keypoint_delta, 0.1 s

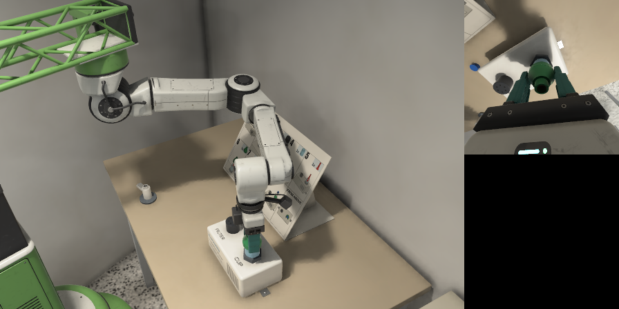R 10 850 772, 0 100 0, 17 0 -98, 49. Base. Camera 1758, -3 59 81, 100 5 0

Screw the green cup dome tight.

R501500501531500490471501513 B500500500
